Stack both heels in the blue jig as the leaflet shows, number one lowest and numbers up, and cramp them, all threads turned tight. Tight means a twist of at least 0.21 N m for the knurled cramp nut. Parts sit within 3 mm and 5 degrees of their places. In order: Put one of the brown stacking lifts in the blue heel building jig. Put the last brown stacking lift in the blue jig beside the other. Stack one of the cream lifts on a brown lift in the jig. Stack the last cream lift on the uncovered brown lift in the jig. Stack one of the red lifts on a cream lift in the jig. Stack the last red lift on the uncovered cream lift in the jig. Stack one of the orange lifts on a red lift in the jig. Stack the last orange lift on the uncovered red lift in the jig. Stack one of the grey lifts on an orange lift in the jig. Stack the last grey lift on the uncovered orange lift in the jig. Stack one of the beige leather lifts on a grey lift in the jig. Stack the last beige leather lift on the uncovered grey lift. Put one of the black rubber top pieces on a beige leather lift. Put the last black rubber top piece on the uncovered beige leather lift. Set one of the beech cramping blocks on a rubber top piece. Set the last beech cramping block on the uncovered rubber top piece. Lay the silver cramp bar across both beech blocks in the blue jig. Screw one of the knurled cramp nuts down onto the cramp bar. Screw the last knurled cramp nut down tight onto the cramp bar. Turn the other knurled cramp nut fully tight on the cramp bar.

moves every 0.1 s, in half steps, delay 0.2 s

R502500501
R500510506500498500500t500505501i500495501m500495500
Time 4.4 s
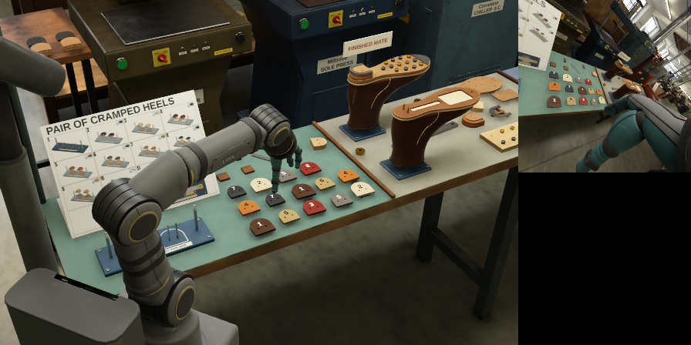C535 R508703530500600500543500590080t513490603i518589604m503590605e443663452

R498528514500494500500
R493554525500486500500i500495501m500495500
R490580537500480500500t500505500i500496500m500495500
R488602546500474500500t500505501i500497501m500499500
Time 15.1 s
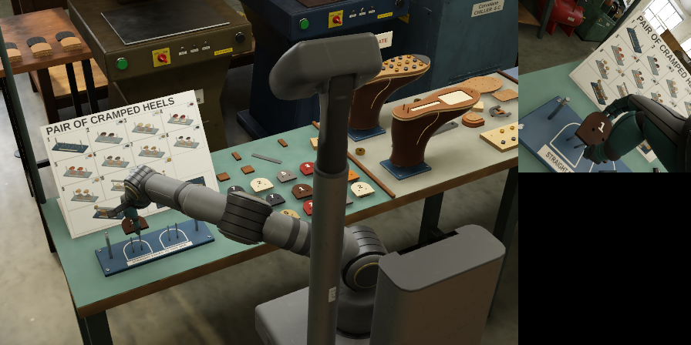C535 R416760558500600500456500590054t513506605i518573605m503573605e488696485

Rt501516499
Rt501515499
Rt501514499m500495499
hold
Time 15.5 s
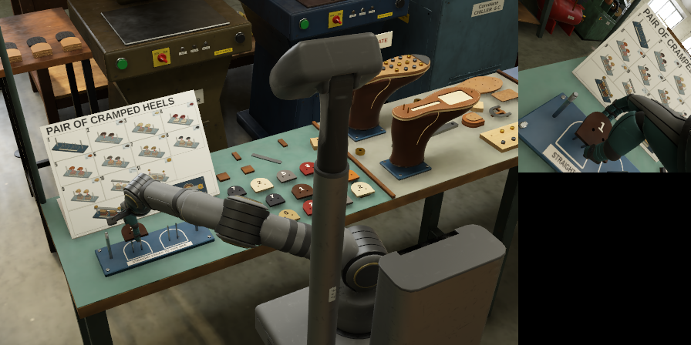C535 R416763558500600500456500590053t513507605i517573605m504573606e487697485

hold
R504502499
R504504499
R502510499
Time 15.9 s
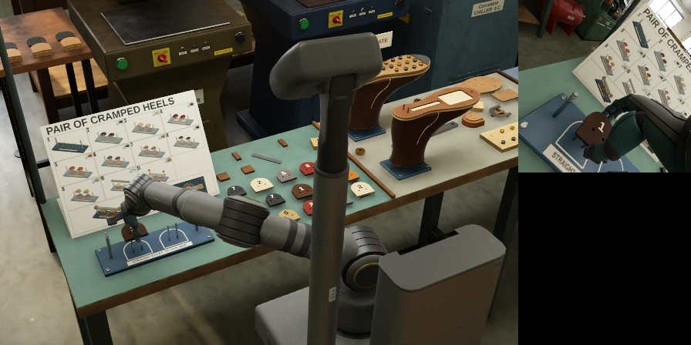C535 R416763558500600500456500590053t513507605i517573605m503573605e487697485

R502514501
hold
hold
hold
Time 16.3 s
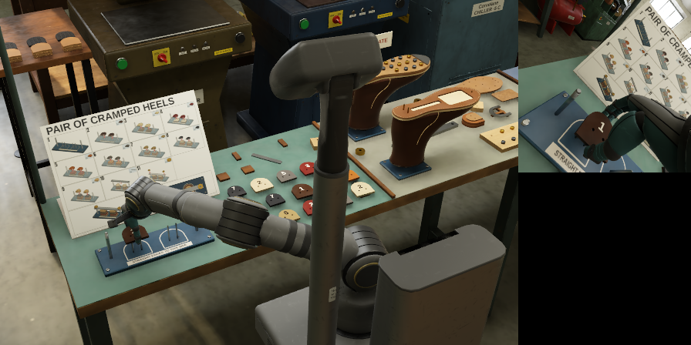C535 R416765557500600500456500590053t513507605i517573605m503573605e487697485

hold
R502520501t500507500i500495500m500498500
R502542501t500499500i500499500m500499500
R502558501i500501500m500501500
R502558501
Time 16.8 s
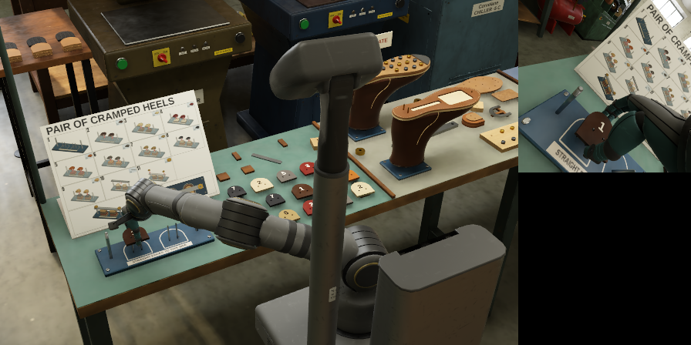C535 R416769557500600500456500590054t513506605i518574605m503573605e486699485

R502540501
hold
hold
hold
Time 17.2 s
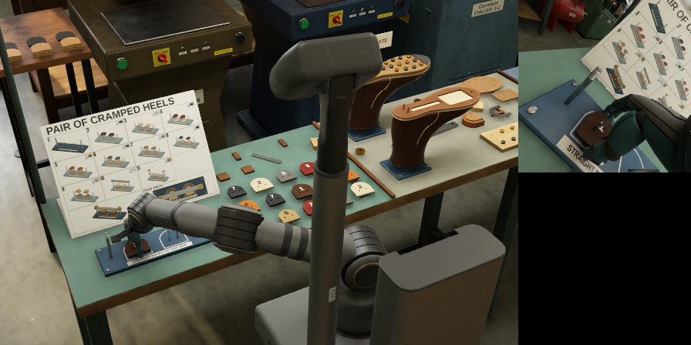C535 R416776557500600500456500590056t513505605i518575605m503574605e485702486

Rt500493500i500506500m500506500
R501496502t500491500i500508500m500509500
R501482502m500510500
R501460502t500497500i500501500m500508500
